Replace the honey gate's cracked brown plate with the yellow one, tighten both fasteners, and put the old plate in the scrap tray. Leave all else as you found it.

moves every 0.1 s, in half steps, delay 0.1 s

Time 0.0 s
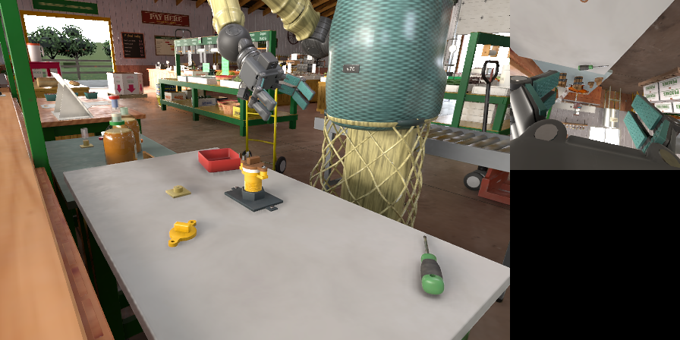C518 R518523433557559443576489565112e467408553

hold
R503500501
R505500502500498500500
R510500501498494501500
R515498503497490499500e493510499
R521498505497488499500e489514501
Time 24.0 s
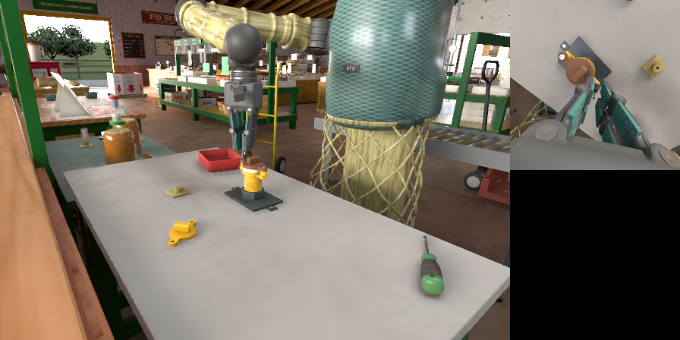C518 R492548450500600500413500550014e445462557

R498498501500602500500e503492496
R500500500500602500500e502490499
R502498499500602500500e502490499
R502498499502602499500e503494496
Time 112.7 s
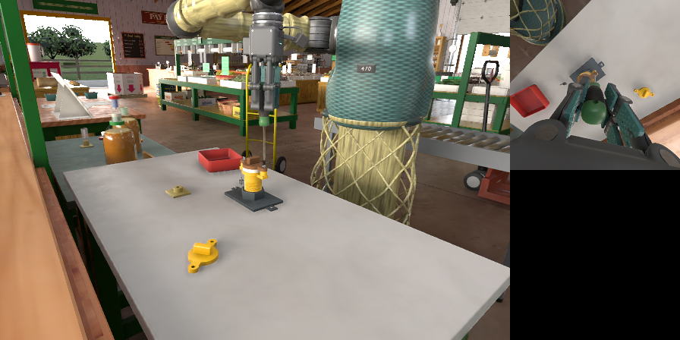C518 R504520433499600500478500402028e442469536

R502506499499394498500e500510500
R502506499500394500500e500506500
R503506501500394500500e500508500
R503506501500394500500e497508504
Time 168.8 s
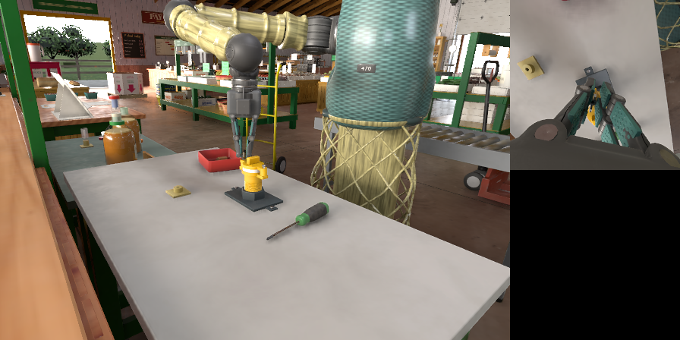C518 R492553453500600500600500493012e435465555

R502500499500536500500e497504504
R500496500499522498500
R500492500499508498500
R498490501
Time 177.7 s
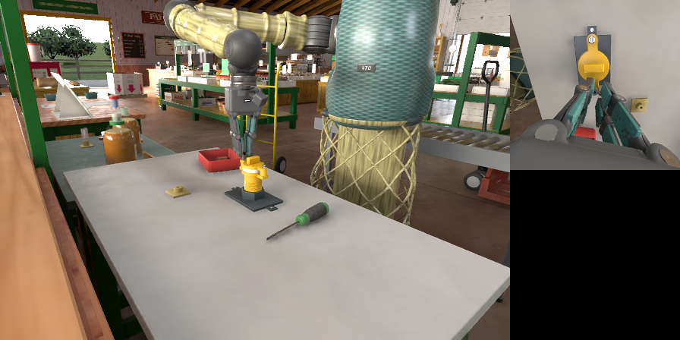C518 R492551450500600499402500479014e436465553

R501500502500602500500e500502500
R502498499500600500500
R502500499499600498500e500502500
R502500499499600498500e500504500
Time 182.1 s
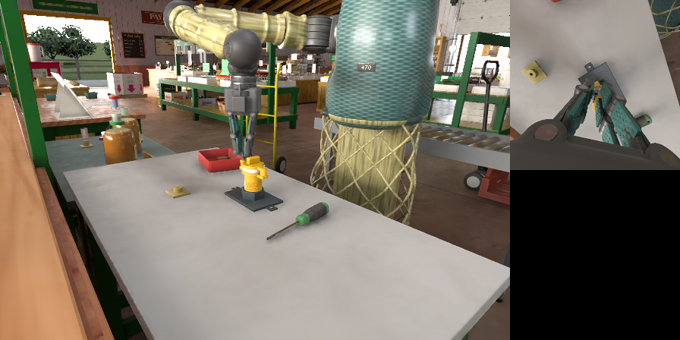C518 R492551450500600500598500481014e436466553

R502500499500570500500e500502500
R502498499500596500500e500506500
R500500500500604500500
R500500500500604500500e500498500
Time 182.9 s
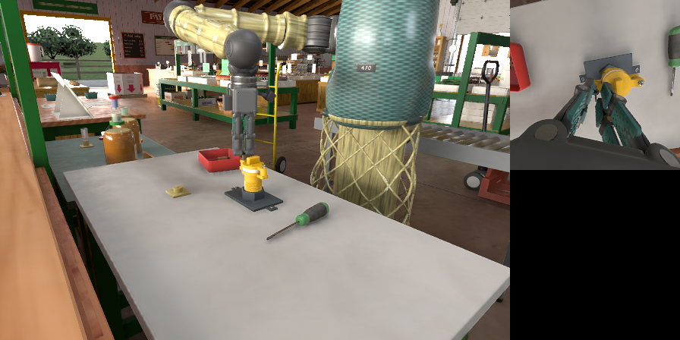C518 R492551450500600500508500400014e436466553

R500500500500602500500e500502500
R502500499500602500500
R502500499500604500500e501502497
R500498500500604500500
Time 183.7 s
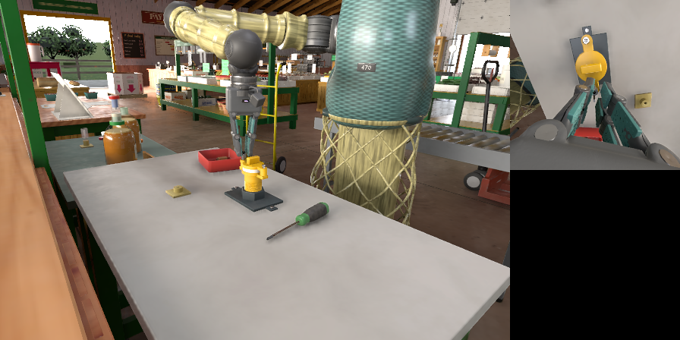C518 R492551450500600500401500490014e436467553

R502500499500602500500
R502500499500604500500e501502497
R500500500500606500500
R500500500499606498500e499504503
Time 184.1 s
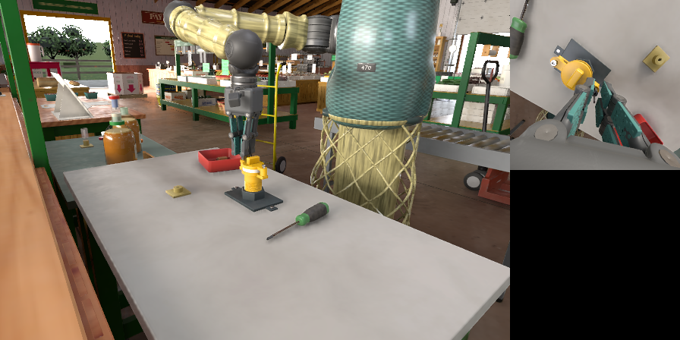C518 R492551450500600500421500562014e436466553

R500500500499602498500
R500500500500602500500e500504500
R500498500500604500500
R503500501500604500500e500504500
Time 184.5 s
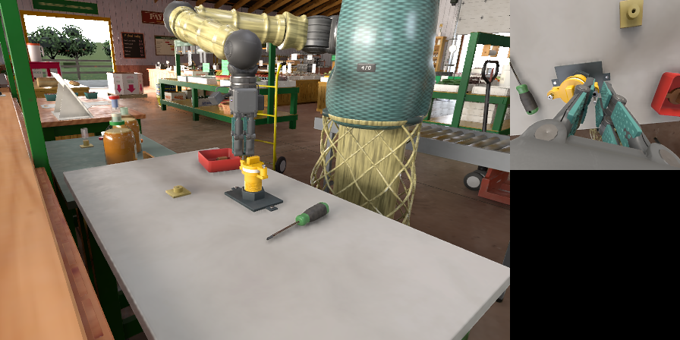C518 R492551450500600500487500599014e436466553

R502500499500602500500
R502496499500586500500e501502497
R500484500500524500500
R500476500500462500500
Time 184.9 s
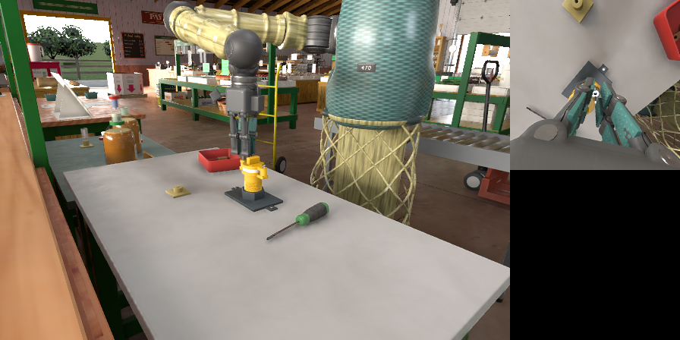C518 R492551450500600500549500587014e436466553

R501484502500422500500e498496505
R502494499500404500500e499502503
R502500499500400500500e500504500
R501498497500398500500
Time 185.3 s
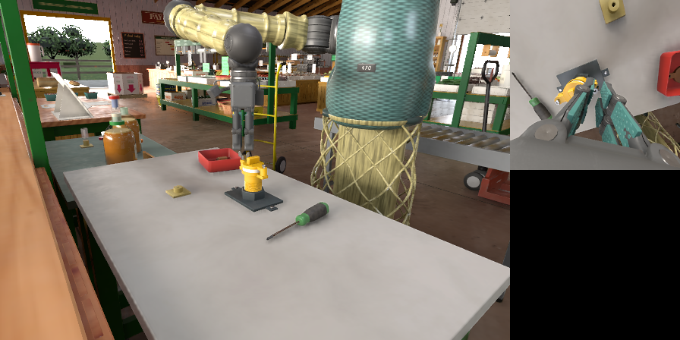C518 R492548450500600500493500600014e435465554

R500500500501398502500e501500497
R503500501501400502500
R503500501500398500500e500504500
R500498500500398500500
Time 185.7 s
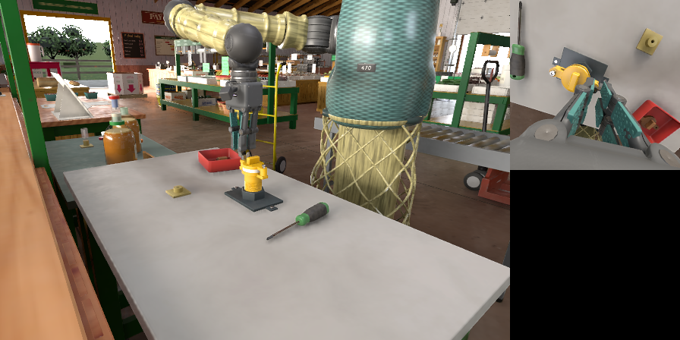C518 R492548450500600500426500567014e436465553

R498500501500400500500e500504500
R502498499500398500500
R503502501500398500500e500504500
R502500499498398501500
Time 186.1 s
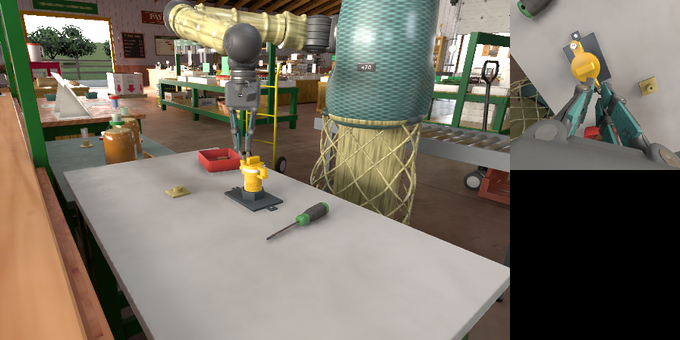C518 R492548450500600500400500498014e436465554

R500500500498398501500e499502503
R500496500501398502500e501502497
R501500502501398502500
R502500499500398500500e500500500
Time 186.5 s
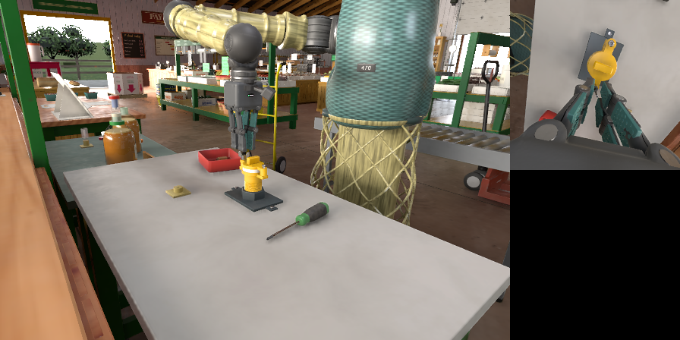C518 R492548450500600500429500429014e435466554

R502500499500400500500e500502500
R500500500500400500500e500504500
R500498500500398500500
R502498499500398500500e500500500
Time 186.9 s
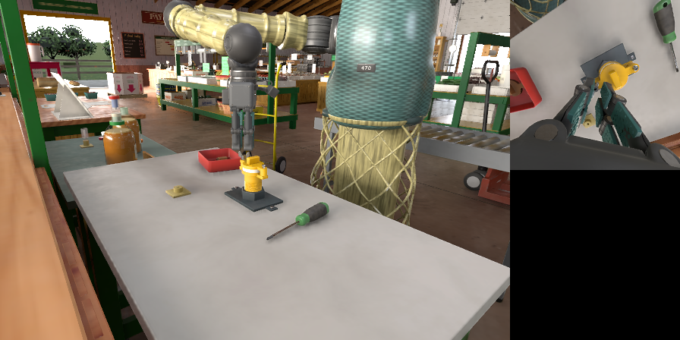C518 R492548450500600500497500400014e435466554

R502498499498398501500e500504500
R501502502498398501500e499502503
R500500500500398500500e500500500
R502498499501400502500e501502497
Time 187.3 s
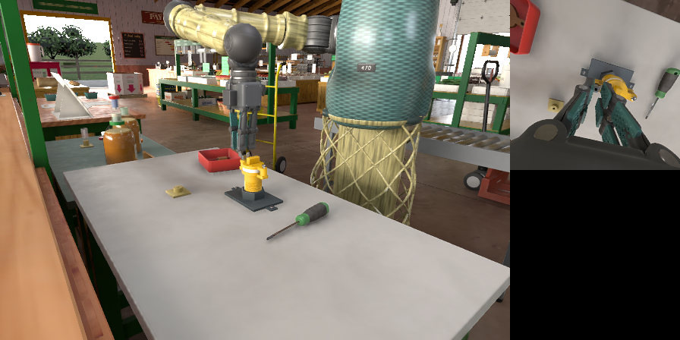C518 R492548450500600500567500426014e435466554

R502500499501402502500
R502510499500428500500e501506497
R500522500500460500500e498512501
R501520502500484500500e498514501
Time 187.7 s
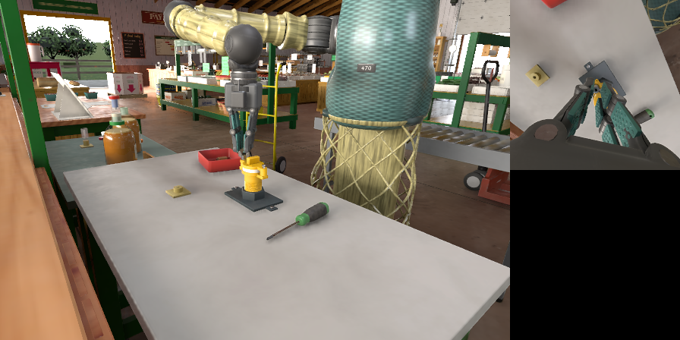C518 R492549450500600500597500477014e436466553

Re501504497
hold
hold
R500500500500542500500
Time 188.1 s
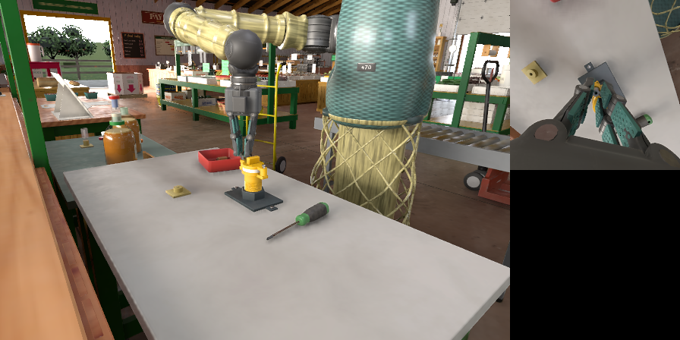C518 R492551450500600500598500481014e435467553

R500502500500586500500e500502500
R500500500500602500500
R500500500500604500500e500504500
R500498500500604500500
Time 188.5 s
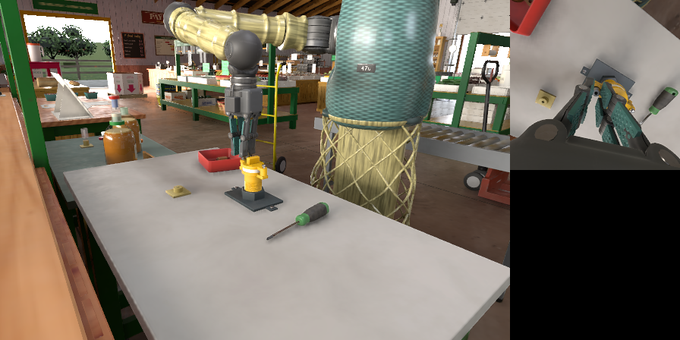C518 R492551450500600500570500429014e436467553

R500500500499604498500e499504503
R502500499500604500500
R500500500500604500500e500504500
R502498499500604500500
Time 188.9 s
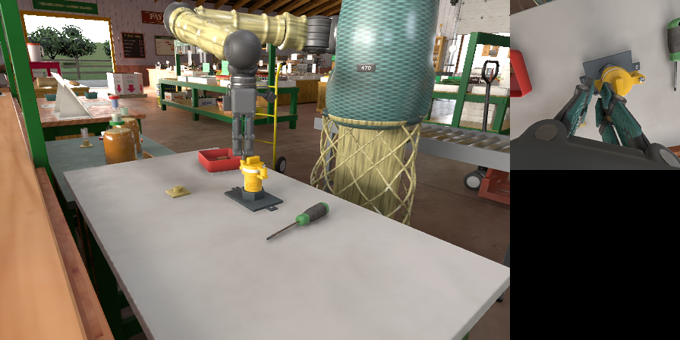C518 R492551450500600500500500400014e436467553

R501500502500604500500e500504500
R500500500500604500500
R500500500500604500500e500504500
R502498499500604500500
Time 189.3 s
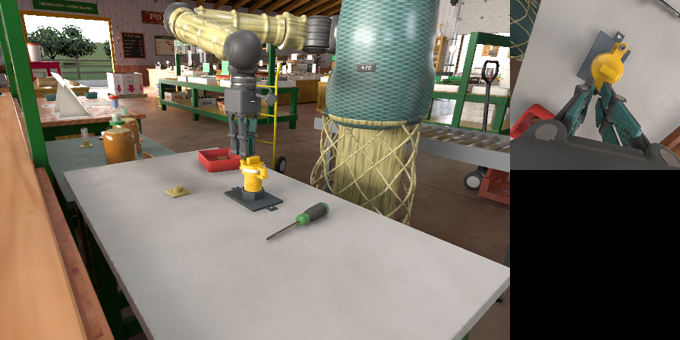C518 R492551450500600500430500429014e435467553

R503500501499604498500e499502503
R502500499499604498500e500506500
R500500500500606500500
R500500500500604500500e500504500
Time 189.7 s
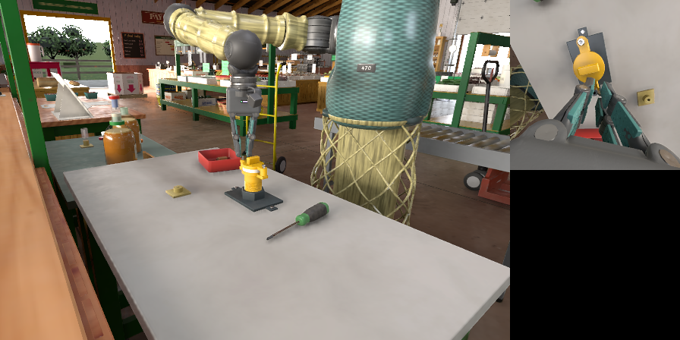C518 R492551450500600500400500499014e435468554

R502500499500604500500
R500500500500604500500e501504497
R500498500499604498500
R500500500499604498500e499504503
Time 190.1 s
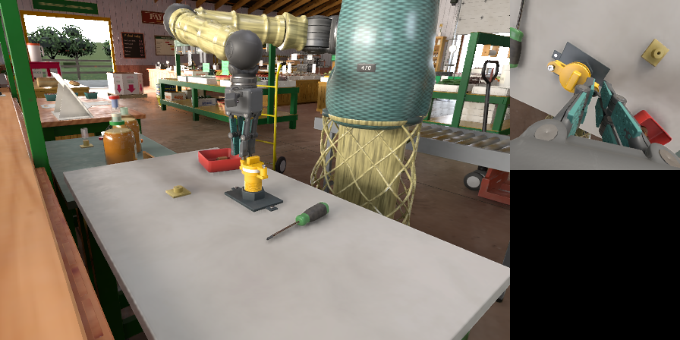C518 R492551450499600500428500569014e435468553

R502500499500604500500
R502498499500604500500e501504497
R502498499499604498500
R501500502499600498500e499504503
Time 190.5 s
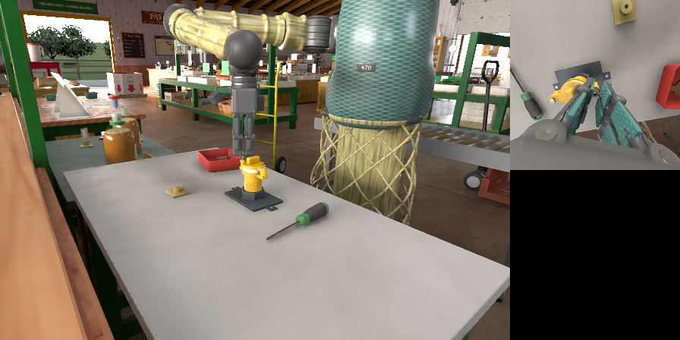C518 R492551450500600500497500600014e435468553

R500500500500570500500
R500500500
hold
R501500502500500500500
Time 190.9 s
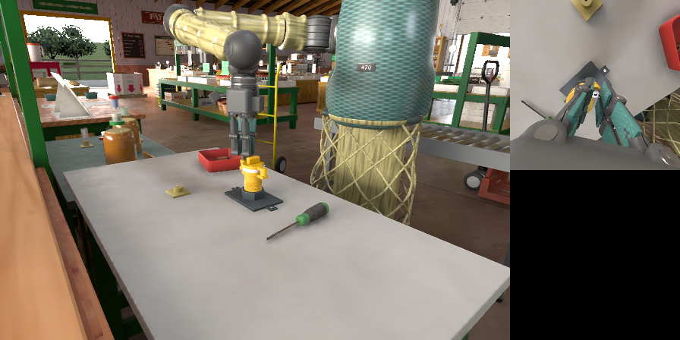C518 R492551450500600500537501593014e435469554

hold
hold
R502486499500472500500
R502474499502444499500e499494503
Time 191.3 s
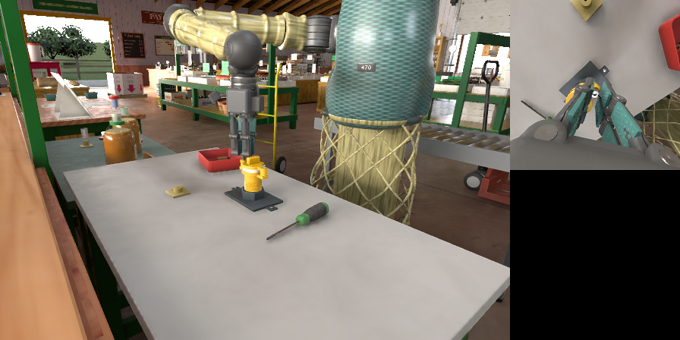C518 R492551450500600500535501594014e435469554

R502480499500422500500e499496503
R503496501500406500500e500500500
R502498499500400500500
R500500500501400502500e500500500
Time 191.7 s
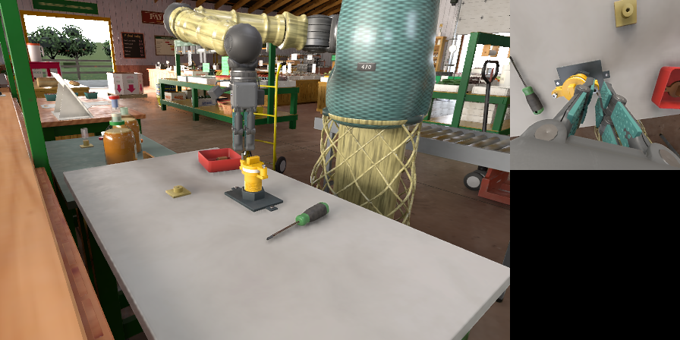C518 R492548450500600500474500597014e435467554

R500498500501398502500
R503500501500398500500e500504500
R502498499500398500500
R500502500500400500500e500500500
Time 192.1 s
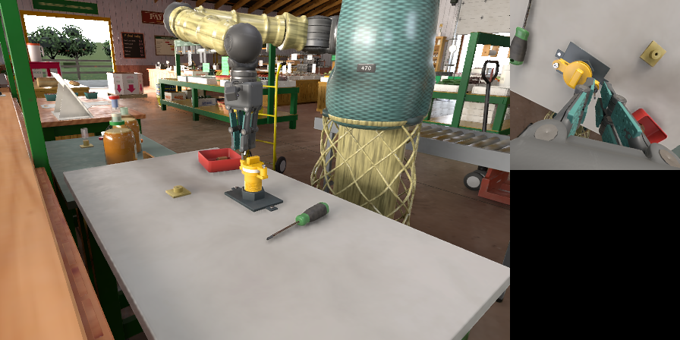C518 R492548450500600500415500552014e435467554

R500500500500400500500e500502500
R500498500498400501500e499502503
R502498499498398501500e500502500
R503500501501398502500
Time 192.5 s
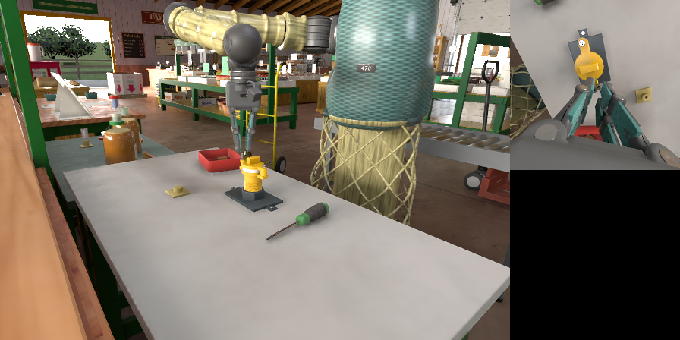C518 R492548450500600500402500480014e435467554

R503500501501398502500e501498497
R500500500500400500500e500504500
R500500500500400500500
R500500500500398500500e500500500
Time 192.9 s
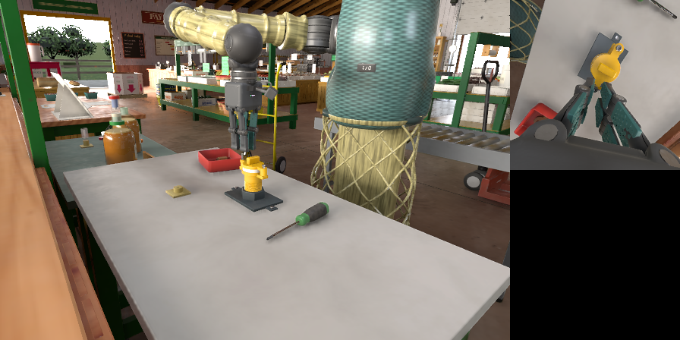C518 R492548450500600500443500418014e435467554

R502498499500398500500e500504500
R502498499500398500500
R500500500498400501500e499498503
R501500502498400501500e499504503
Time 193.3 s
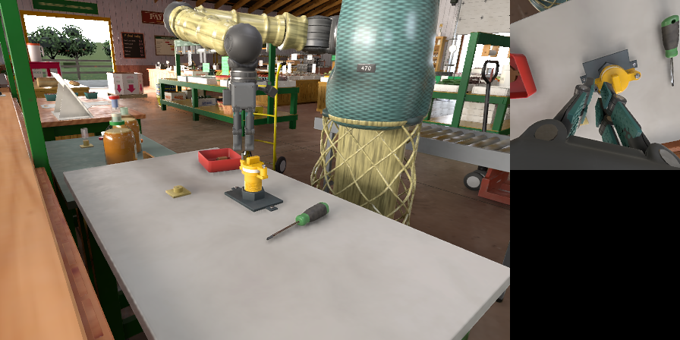C518 R492548450500600500515500401014e435467554

R501500502500400500500e500504500
R502500499500398500500e501502497
R502500499500398500500
R502500499500402500500e500500500
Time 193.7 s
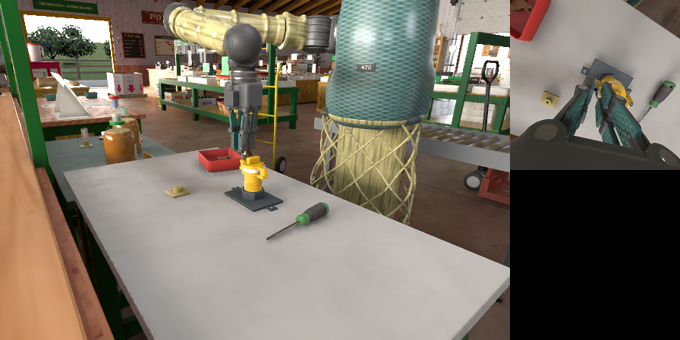C518 R492548450500600500579500438014e435467554

R500508500500426500500
R500522500500458500500
R500520500500482500500
hold
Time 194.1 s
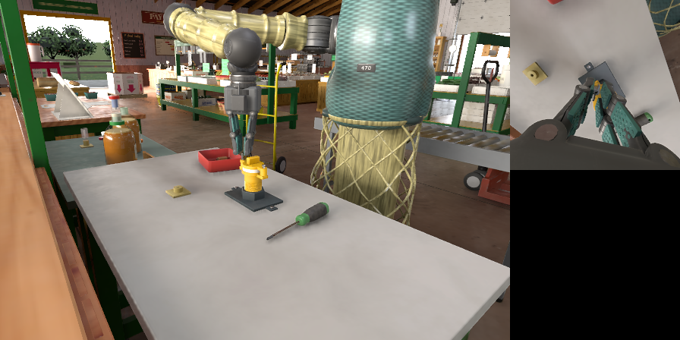C518 R492551450500600500598500480014e435468554

hold
hold
hold
R502500499500542500500e500506500
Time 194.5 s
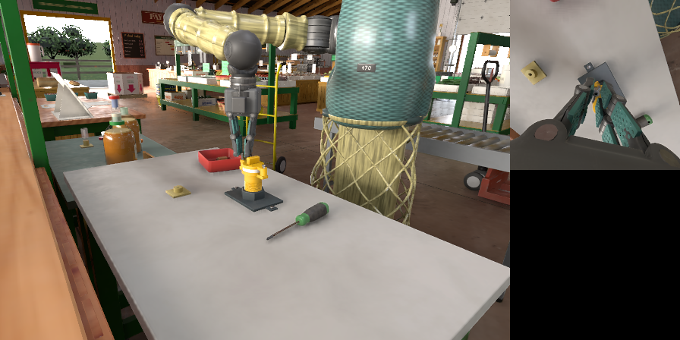C518 R492551450500600500598500481014e435468553

R503498501500586500500e500506500
R503498501500602500500e500504500
R500498500500604500500
R500502500500604500500e500502500
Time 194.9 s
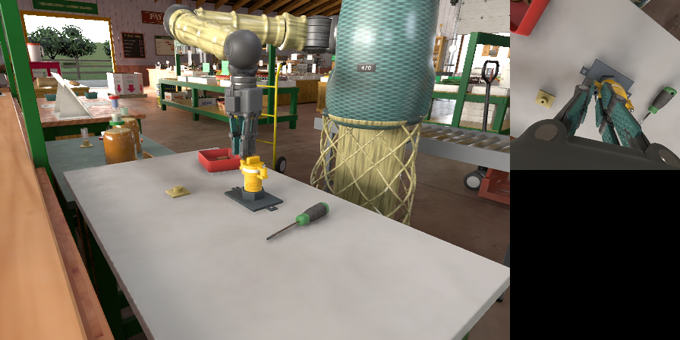C518 R492551450500600500570500429014e435469554

R500500500500604500500e500506500
R500500500500604500500
R500500500500604500500e500502500
R502500499500604500500
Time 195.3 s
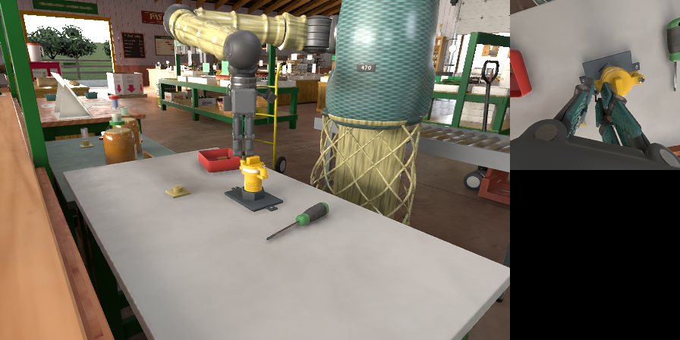C518 R492551450500600500500500400014e435469554

R502500499500604500500e501504497
R502498499500604500500
R500498500500604500500e500504500
R501500502500604500500
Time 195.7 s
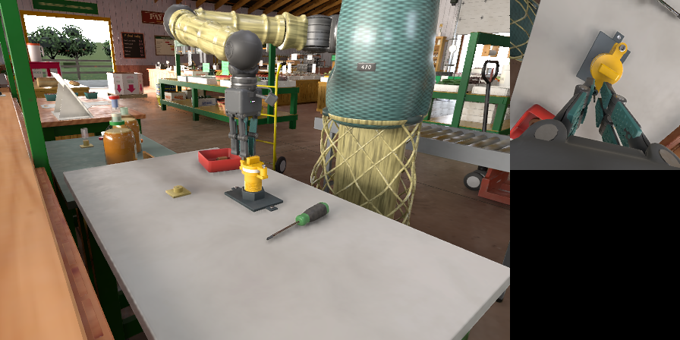C518 R492551450500600500430499429014e435469554

R501500502500604500500e500504500
R502500499499604498500
R501500497499604498500e500504500
R500498500500604500500e500506500
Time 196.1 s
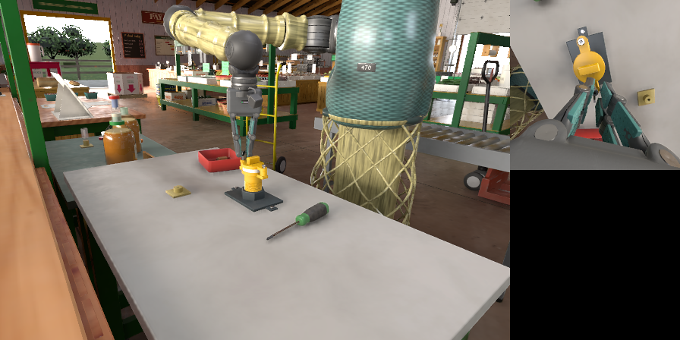C518 R492552450500600499400500499014e435469554

R500500500502604499500
R500500500500604500500e500502500
R500498500500604500500
R501500502500604500500e500504500
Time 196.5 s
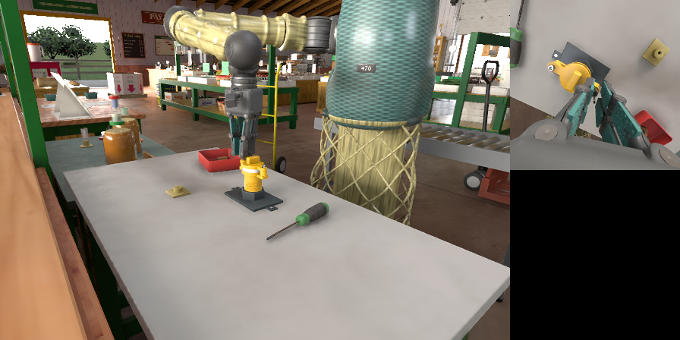C518 R492552450499600500428500569014e435470554

R502498499500604500500e497506504
R501500502499604498500
R501500502499604498500e498502505
R500500500500604500500
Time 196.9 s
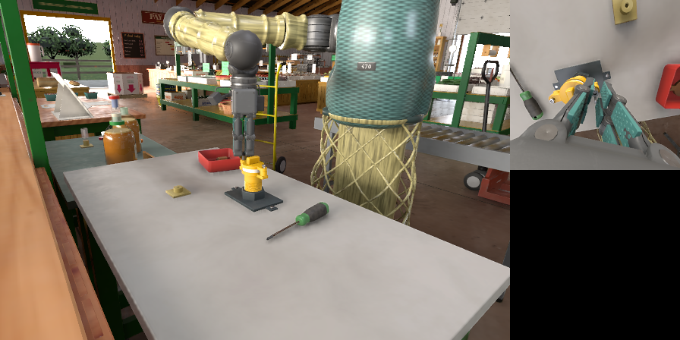C518 R492551450500600500497500600014e435470554

R500500500500598500500e500504500
R502500499500562500500
R502500499500522500500
hold
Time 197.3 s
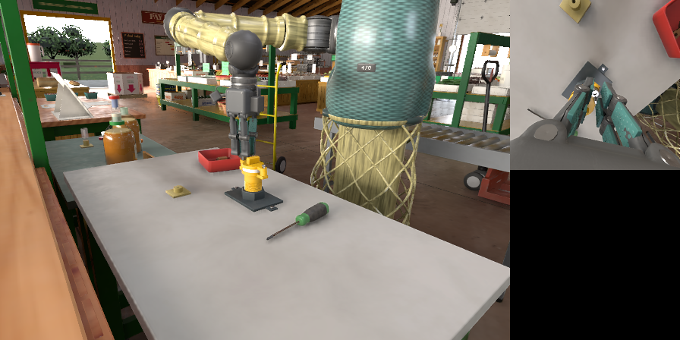C518 R492551450500600500551500586015e435471554

hold
R501488497500474500500
R499476498500444500500e499490503
R500478500500420500500e498494505
